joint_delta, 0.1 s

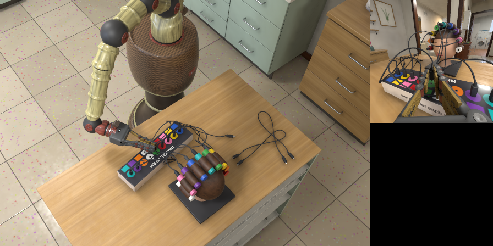R joints 84 50 31 70 77 89 29, 364 -557 952, 95 30 -13, 30 -95 0, 12. Torso joints 261. Base. Camera 959 -1203 2437, -31 46 -83, 81 58 2

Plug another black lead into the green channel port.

R499506487509499499498488 B500500500
